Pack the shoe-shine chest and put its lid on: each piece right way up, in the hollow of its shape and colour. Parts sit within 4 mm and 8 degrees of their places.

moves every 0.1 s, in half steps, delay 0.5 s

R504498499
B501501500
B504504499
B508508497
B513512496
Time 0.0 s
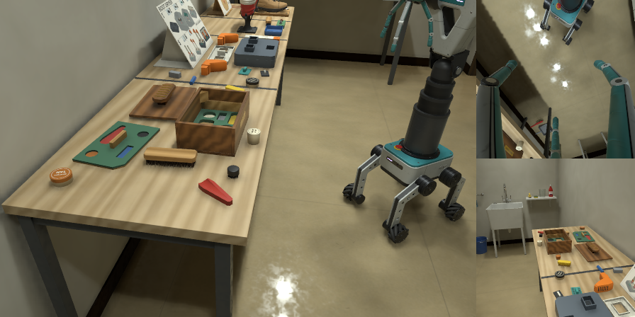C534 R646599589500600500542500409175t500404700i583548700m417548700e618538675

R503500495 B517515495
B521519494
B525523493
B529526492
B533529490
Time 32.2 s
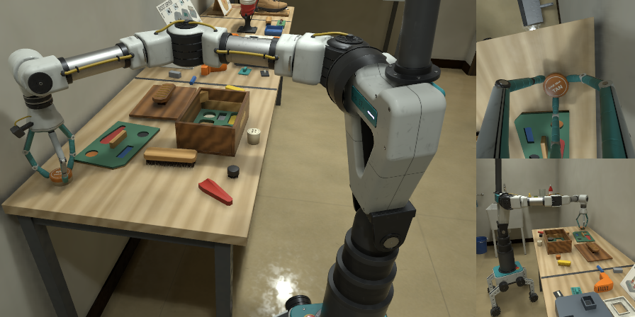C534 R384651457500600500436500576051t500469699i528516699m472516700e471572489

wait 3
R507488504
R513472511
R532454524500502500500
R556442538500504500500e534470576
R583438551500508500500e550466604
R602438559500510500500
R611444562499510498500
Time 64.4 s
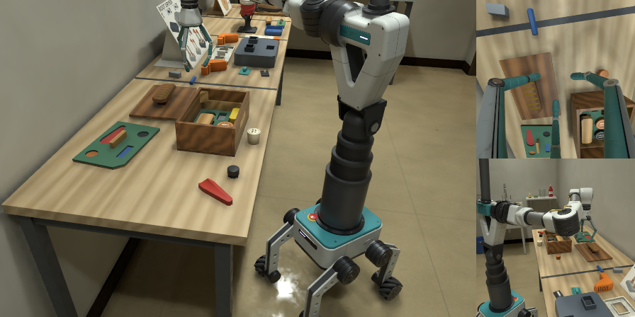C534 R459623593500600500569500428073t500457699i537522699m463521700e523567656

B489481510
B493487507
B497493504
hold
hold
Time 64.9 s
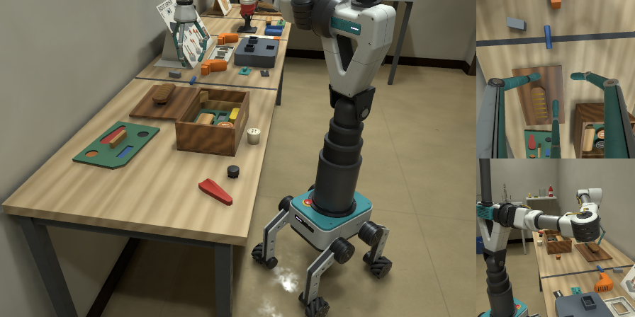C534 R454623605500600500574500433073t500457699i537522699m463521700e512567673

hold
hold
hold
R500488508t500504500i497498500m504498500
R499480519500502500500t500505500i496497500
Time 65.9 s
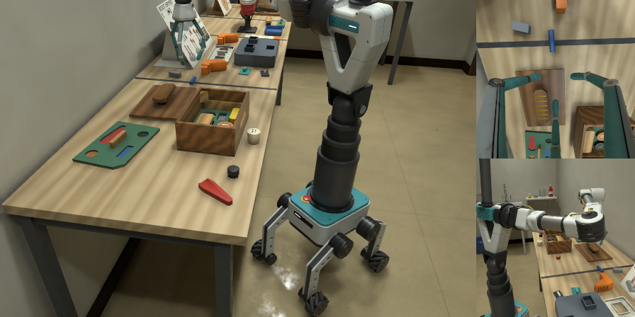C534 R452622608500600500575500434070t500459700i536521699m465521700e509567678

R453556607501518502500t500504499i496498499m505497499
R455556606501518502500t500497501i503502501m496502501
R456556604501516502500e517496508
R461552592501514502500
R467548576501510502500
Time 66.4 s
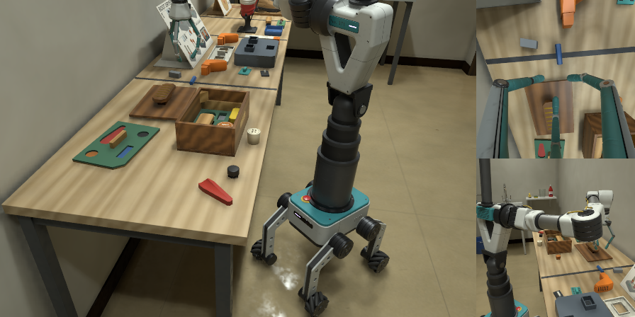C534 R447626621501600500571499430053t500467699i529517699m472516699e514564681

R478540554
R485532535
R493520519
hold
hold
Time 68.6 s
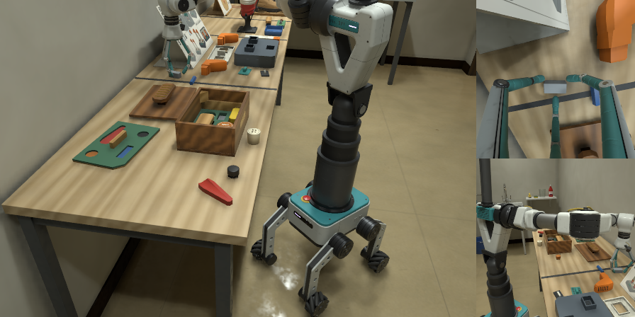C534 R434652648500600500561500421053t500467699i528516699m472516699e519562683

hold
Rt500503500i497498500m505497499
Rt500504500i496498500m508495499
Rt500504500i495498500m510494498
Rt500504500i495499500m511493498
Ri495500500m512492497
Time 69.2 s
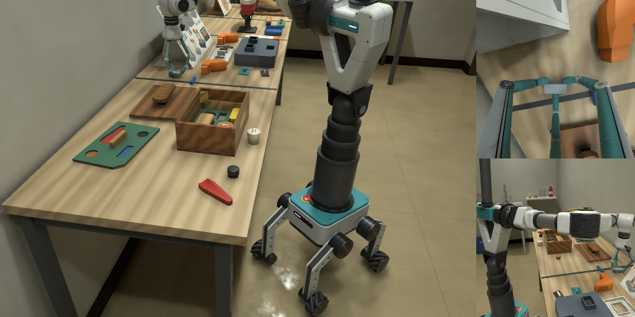C534 R434652648500600500561500421034t500477699i521512699m480512700e519562683

Rt500504499i494501499m513492496
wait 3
R507480490500506500500
R514460477502512499500
R527438447502522501500
R538430421504532501500
R547432395504542501500e484514494
R552438383506548498500
R556446374506552498500
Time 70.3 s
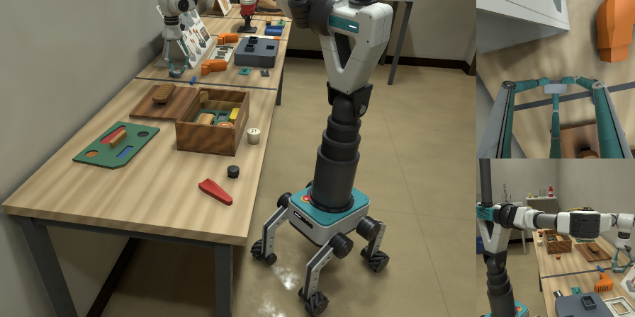C534 R434652648500600500561500421030t500478700i519510700m482511701e519562683

R559452371505556496500
R559458369505558496500
R559460369503560497500
R558464367503560497500
R558466367503560497500
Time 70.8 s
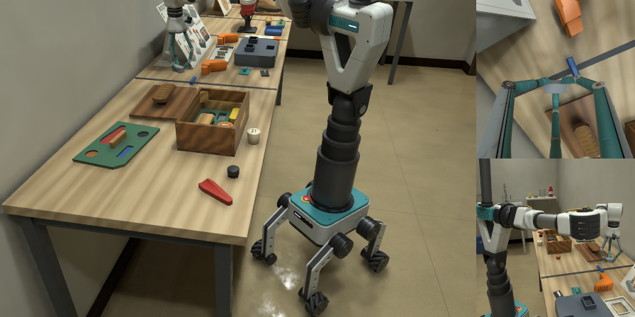C534 R441639632500600502541502409030t500478700i519510700m482511701e518563683

R560468367505558495500
R560470367505558495500
R560470367505558495500
R561470369503556495500
R561474369503554495500e426520400
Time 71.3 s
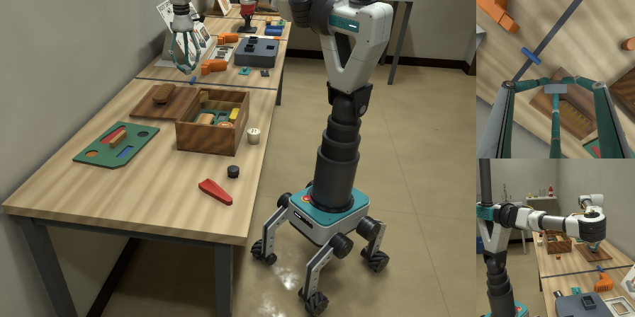C534 R453631605503600506501506400030t500478700i519510700m482511701e504569675

R563480370501550496500e436500404
R566496371501542496500e443484410
R569512375501532496500e450486412
R571540391
R568566410499510498500
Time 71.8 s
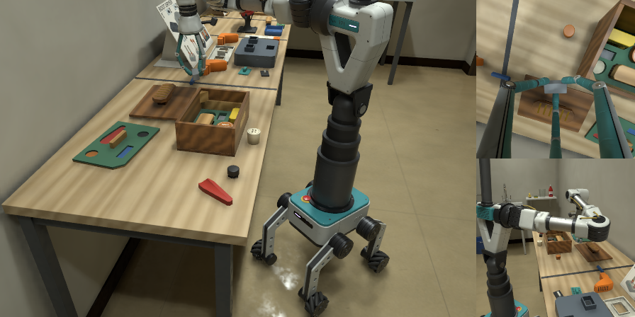C534 R466625578508599507461510408030t500478700i519510700m482511701e485578657

R560584441
R545588469
R533576491
R521558500
R513534503
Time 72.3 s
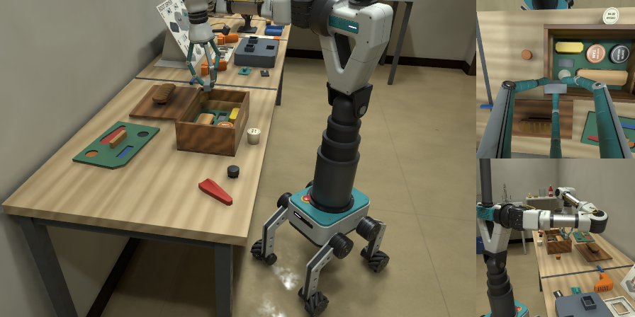C534 R479625551513599506437512423030t500478700i519510700m482511701e473577635

hold
hold
hold
hold
R502498501
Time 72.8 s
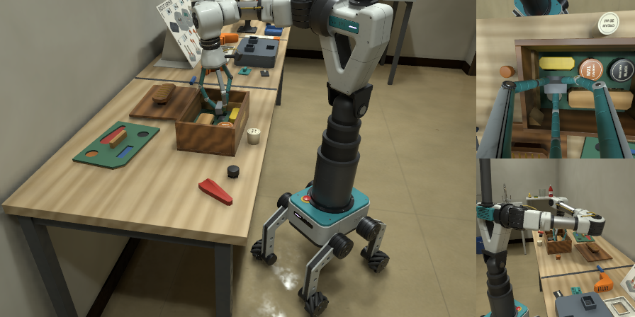C534 R488642544513599505436512424030t500478700i519510700m482511701e471585630

R504502501500502500500
R505506503500504500500
R504510501
R504510501
R504512499
R504512499
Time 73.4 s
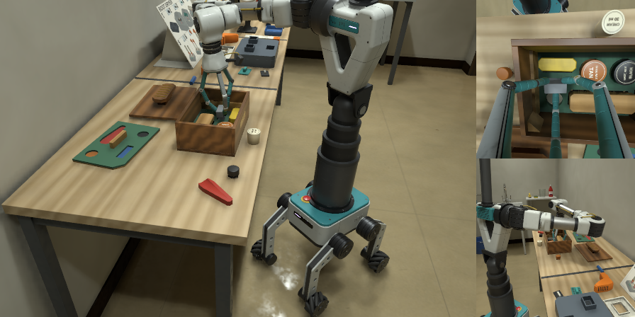C534 R488644544513599505436512424030t500478700i519510700m482511701e472586631

R502512499
R502510499
hold
hold
Rt500500499i500501499m501499499
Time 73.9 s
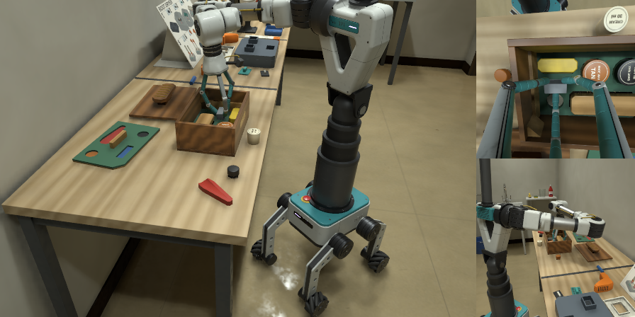C534 R489647545514599504435512425030t500478700i519510700m482511701e472587632

Ri500502498m502498498
Ri499503498m503498497
Rt500500499
Ri500501501m502499500
Rt500499500i501499501m500500501
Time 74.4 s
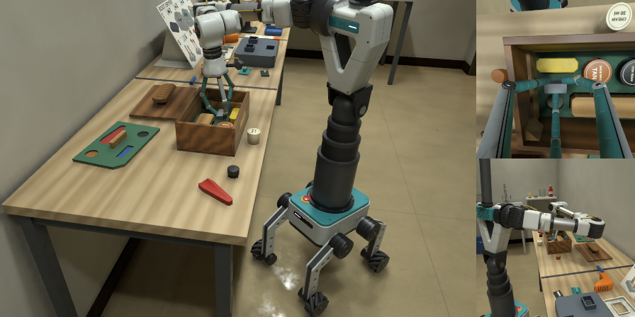C534 R489648544513599504435512425030t500478700i519510700m482511700e472588632

Rt500499501i501500501m499500501
Rt500498501i501501501m498501501
Rt500497500i502502500
Rt500495500i504502500m495503500
hold
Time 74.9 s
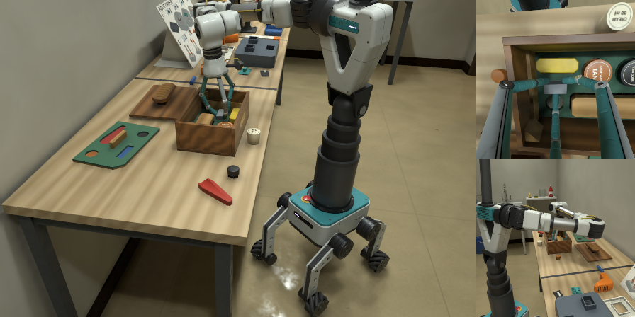C534 R489649545514599504435512425033t500477699i521511699m481511699e472588632

Rt500498500i502501500m494503500
Rm495503501
hold
hold
R502486499t500494500i503503500m491505501
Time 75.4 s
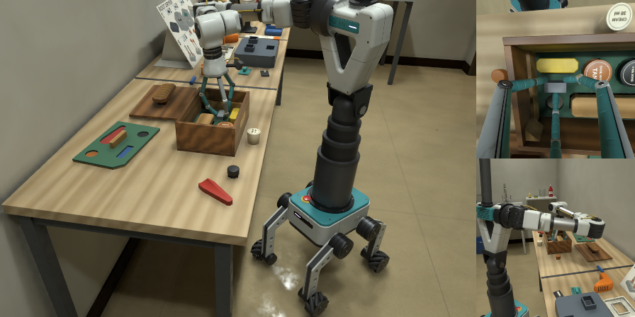C534 R489648544514599504435512425040t500472699i524512700m479512699e472588632

R501472498t500493500m490505501
R510452491499492502500m494503500
R520436482499482504500t500497500m502499499
R529424471499468504500t500502500
R535420463499460504500i499500500e478454444
R539424456497454505500t500503500m502499500e479442439
R545434452497452505500e482432435
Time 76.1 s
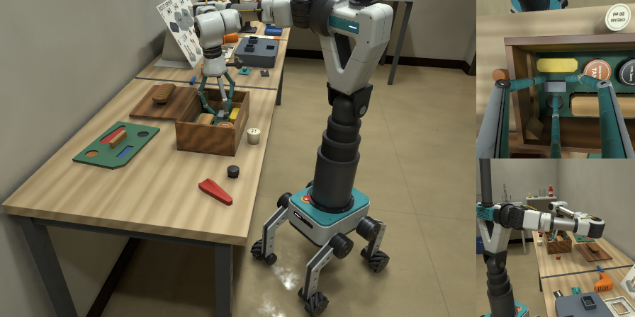C534 R489647544514599505435513425053t500467699i528515700m470518700e472587632

R549448445497452505500e483438432
R552460440497452505500e487450423
R555470437497452505500e490450420
R554478435495450505500e493458423
R556490434495450504500e497472422
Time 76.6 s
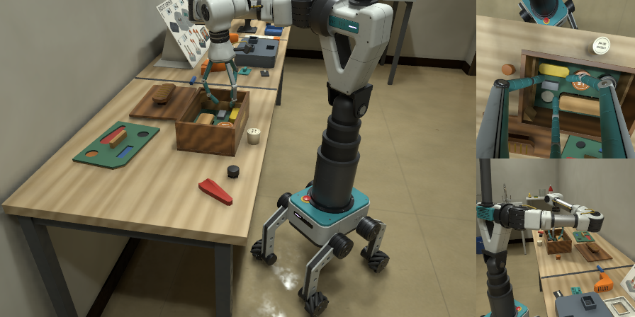C534 R494633539509599506452510413052t500467699i528516700m471517699e468580622

R554504435495450504500
R552526440495452504500
R546546448495454504500
R534560459494458502500
R525564472494462502500
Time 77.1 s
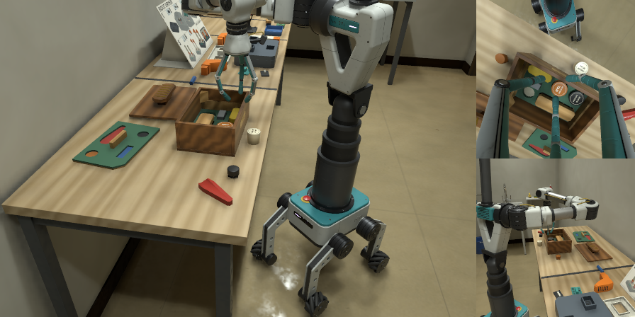C534 R503625527503600506485506401051t500468699i528516700m472516699e465568605

R517558485496472501500
R510548493496482501500
R505530496
R503514497498496501500
hold
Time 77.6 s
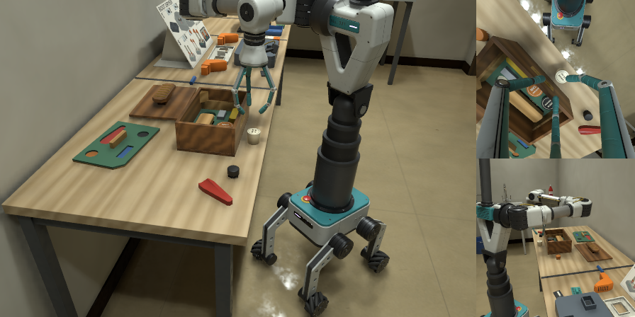C534 R513631515499600503519503402051t500468699i528516700m472516699e465570589

hold
hold
hold
R504512499
R504526499
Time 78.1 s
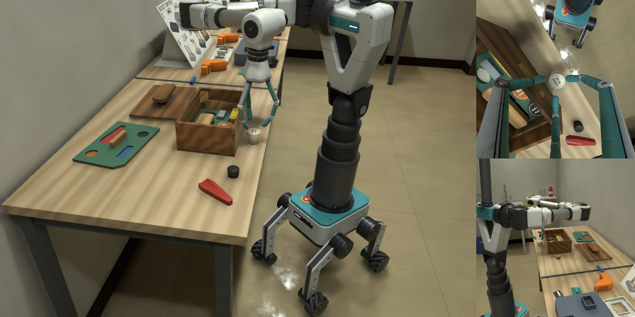C534 R514640512499600501532501405051t500468699i528516700m472516699e465577588

R504536499
R504534499
R504528499
R504520499
R502512499
hold
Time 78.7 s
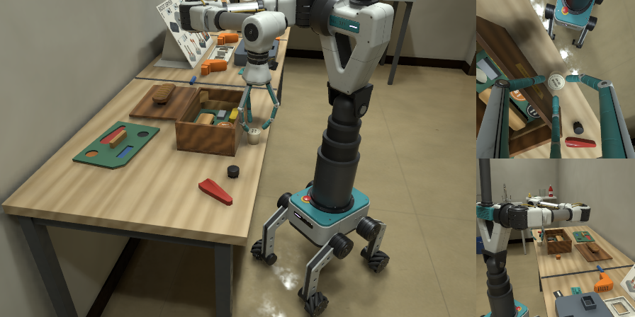C534 R515643512499600501532501405051t500468699i528516700m472516699e465578587

hold
hold
Rt500503500i497499500m502499500
Rt500508500i495497500m507496500
Rt500510500i495497500m509495500
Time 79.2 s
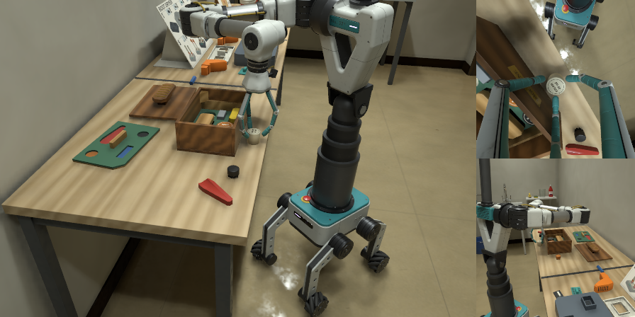C534 R515648512499600501532501405051t500468699i528516700m472516699e466582588

Rt500505500i495497500m504498500
Rt500501500i498499499
Rt500505498i492495497m506496498
Rt500510497i487492496m513492496
Rt500509497i488493496m512493496
Rt500508498i489493497
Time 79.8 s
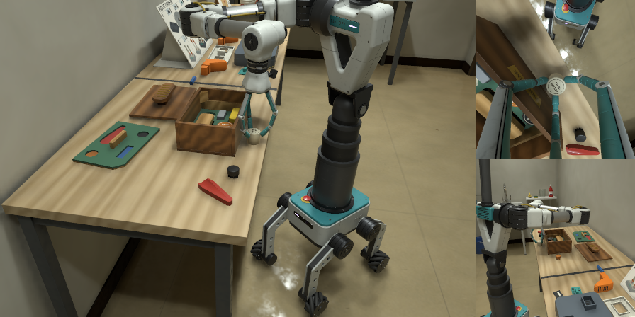C534 R514648512499600501532501405039t500475700i524514700m478513700e466582588

hold
Ri488493497
hold
hold
Rt500509497i487493496m512492496
R504496499t500509498
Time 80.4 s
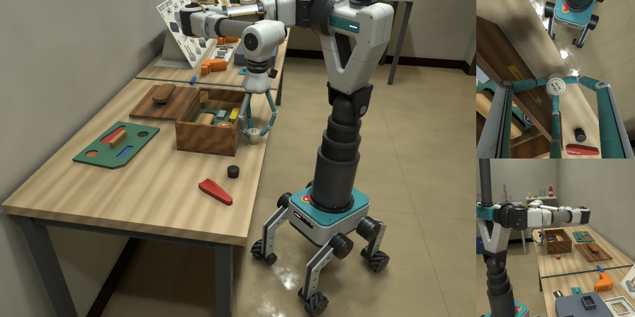C534 R514648512499600501532501405037t500476699i522513699m479513699e466582588

R505478503i487492496
R505456505t500510498m513492496
R505422509i487492496
R504396515i486492496m514492496
R497378526502500501500t500512497i485491495m515491495e498418521
R488376537505500505500i484491495e501398533
R468394550506500507500e504398559
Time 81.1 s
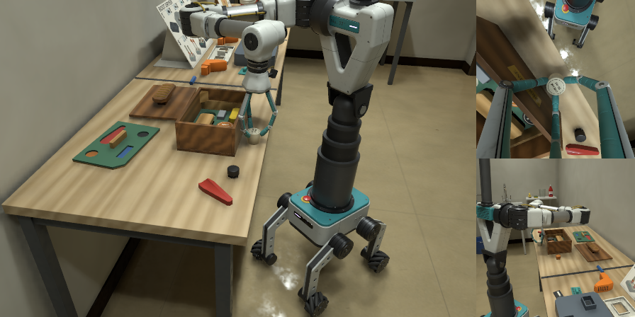C534 R515647512499600501532501405037t500476699i522513699m479512699e466582588

R453420561508498506500e505426577
R431462573508498506500e505470598
R416498580508498508500e508492608
R409530582508498508500e511506613
R408548580508498508500e514520608
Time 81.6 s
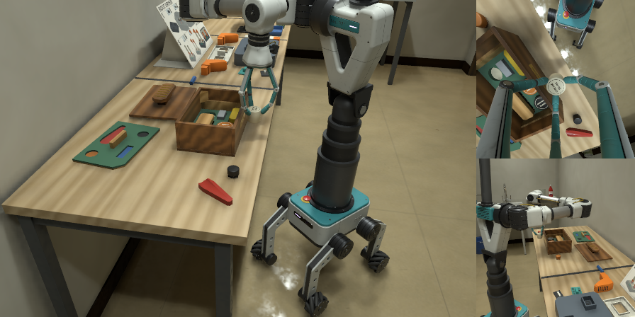C534 R514628516498600501532502405036t500476699i522513699m479512699e465568590

R413562574506498507500e517536603
R417572567
R428574556
R442570543
R459556530
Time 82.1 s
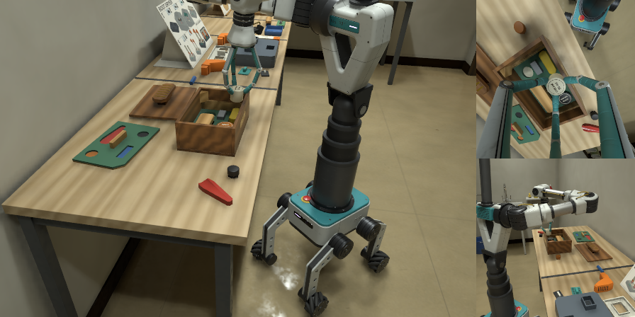C534 R499620531493600506533508406036t500476699i522513699m479512699e467559609

R472542520
R486524510i485490495m516491495
R495512504501500502500
hold
hold
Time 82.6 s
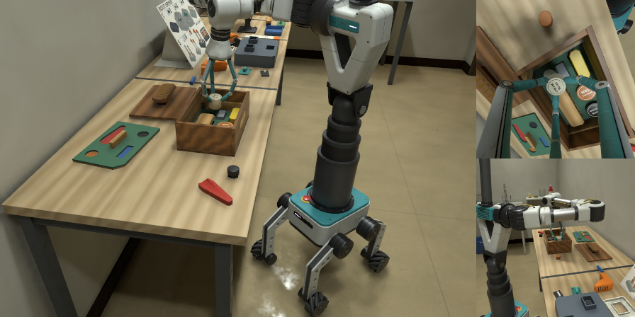C534 R482635545491599508534511406036t500476699i522513699m479512699e470568628

R504496499
hold
hold
hold
R504500499
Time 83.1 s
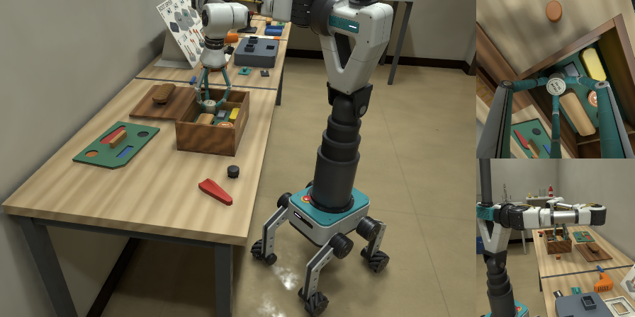C534 R478641547490599509534512407036t500476699i522513699m479512699e471571631

R506504498
R506508498
R506510498
R504510499
R504512501
R502512501
R502512499
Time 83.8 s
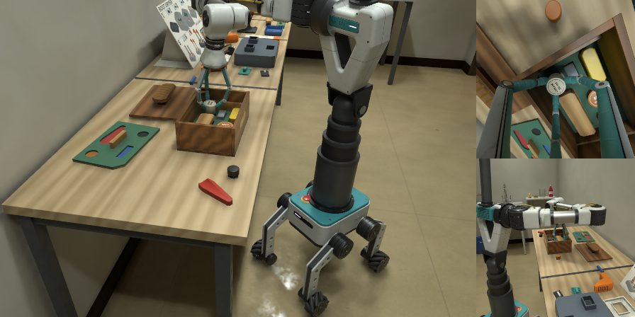C534 R478641547490599509533512406036t500476699i522513699m479512699e471571631

R502506499
hold
hold
hold
hold
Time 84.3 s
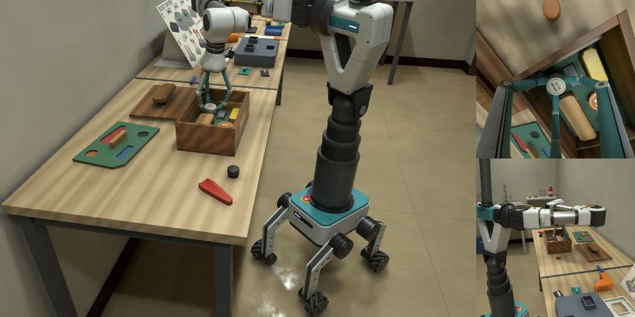C534 R478644547490599509534512407036t500476699i522513699m479512699e471572631

Rt500508498i489494497m511493497
R504498499t500502499i497498499m503498499
Rt500499500i501500500m499500500
Rt500499500i501501500m499501500
Rt500498500i502501500m499501500
Rt500498500i502501500m498501500
Rt500497500i502501500m498502500
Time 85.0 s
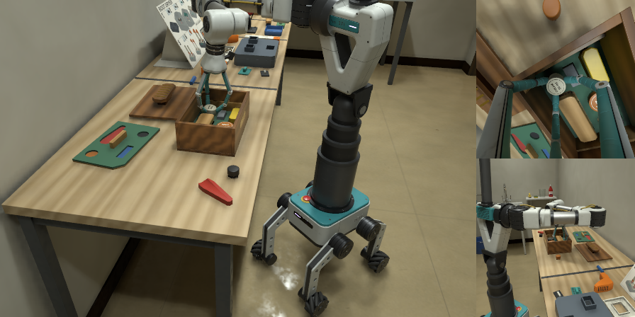C534 R478645547490599509534512406037t500476699i522513699m479512699e471573631

Rm498501500
hold
hold
R502484499t500501500
R506472498
R512456492499494498500
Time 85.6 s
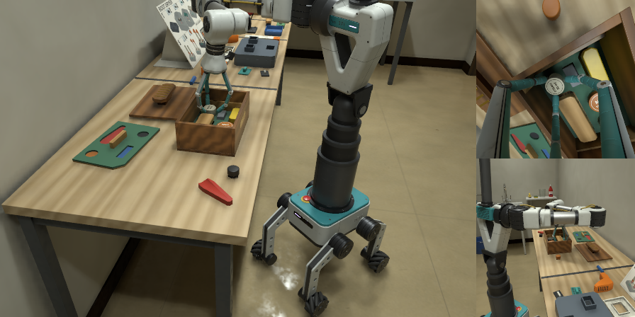C534 R478645547490599509534512406045t500472699i526515699m476515699e471573631

R523450485499486496500t500499500
R534446480497474490500
R546450479497466488500m499500500
R552452477498462484500t500499500e497474490
R556456478498460484500
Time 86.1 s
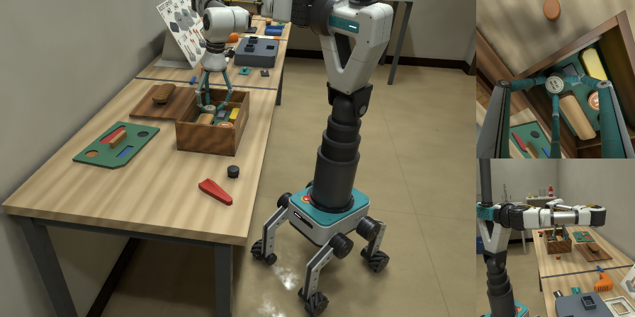C534 R478643547490599509534512407045t500472699i526515699m475515699e471572631

R554458477500458484500
R554462478500458484500
R554464478501458483500
R556468478501458483500
R559478479503458482500
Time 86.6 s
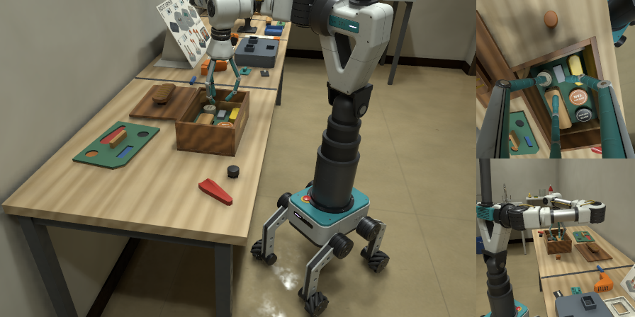C534 R486633543495600505553507415047t500470699i526515699m474515699e470568628

R559490481503458482500
R558510486506458484500
R554528491506458484500
R543546498506460486500
R532556501506462486500e495534481
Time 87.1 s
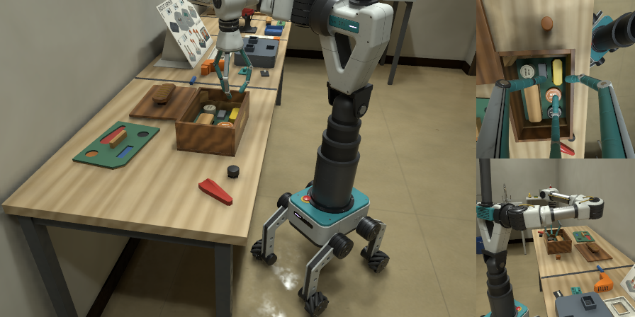C534 R498626539506600506576499435047t500470699i526515699m474515699e468564622

R523560506507464488500
R514556506506470490500
R510548507504478493500
R506538507503486495500
R505522505
